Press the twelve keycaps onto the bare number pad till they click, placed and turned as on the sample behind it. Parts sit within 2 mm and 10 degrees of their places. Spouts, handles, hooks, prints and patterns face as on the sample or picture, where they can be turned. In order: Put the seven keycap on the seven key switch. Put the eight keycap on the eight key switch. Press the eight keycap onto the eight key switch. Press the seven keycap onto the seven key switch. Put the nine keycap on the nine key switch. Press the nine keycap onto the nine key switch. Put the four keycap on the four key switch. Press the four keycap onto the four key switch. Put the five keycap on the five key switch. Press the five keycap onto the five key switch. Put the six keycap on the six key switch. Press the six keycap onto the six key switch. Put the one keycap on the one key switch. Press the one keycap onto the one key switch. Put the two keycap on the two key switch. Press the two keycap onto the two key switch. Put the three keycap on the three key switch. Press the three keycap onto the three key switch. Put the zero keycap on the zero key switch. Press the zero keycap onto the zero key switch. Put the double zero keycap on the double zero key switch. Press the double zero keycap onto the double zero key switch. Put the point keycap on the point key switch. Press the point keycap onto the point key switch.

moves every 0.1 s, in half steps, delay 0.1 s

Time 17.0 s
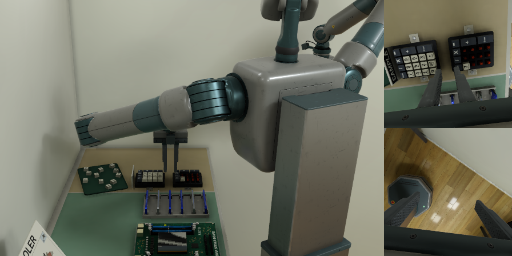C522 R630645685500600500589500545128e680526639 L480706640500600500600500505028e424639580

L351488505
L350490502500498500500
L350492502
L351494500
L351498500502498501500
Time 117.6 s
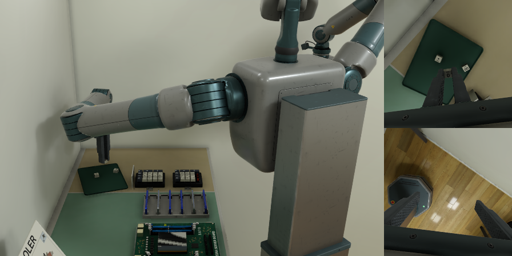C522 R629645685500600500589500546128e680526639 L415705656499600501554500584018e416630571

L646482474499610497500
L646488474498610499500e506498516
L648492474498610499500e510498525
L648494474498610499500
L648496474498610499500
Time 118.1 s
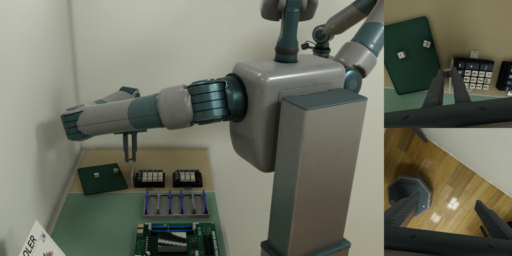C522 R629645685500600500589500546128e680526639 L443702652499600500596501528018e416629571

L646500474499608497500
L646502474499608497500
L646502474499608497500
L646504474500610500500
L646506475500610500500e543508572
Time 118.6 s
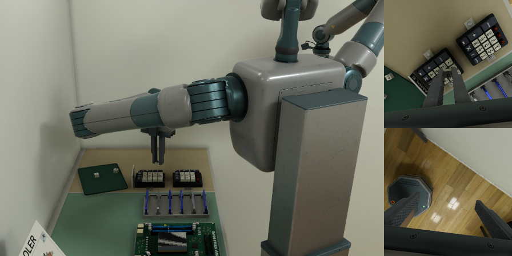C522 R630645685500600500589500545128e680526639 L471702648500600500591500457018e420631579

L646510475500610500500e549508577
L643514476500608500500e556508581
L634522476498602499500
L621530477498592499500
L592536480499574497500
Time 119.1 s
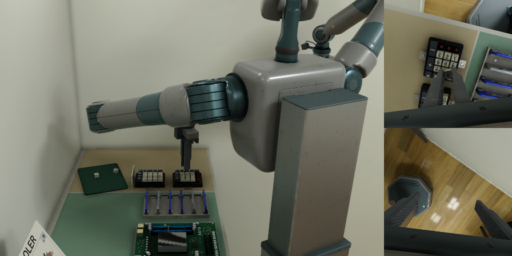C522 R630645685500600500589500546128e680526639 L500705643499600500534500406018e430633593

L562536486501554498500
L533526492501532498500
L516516494
hold
hold
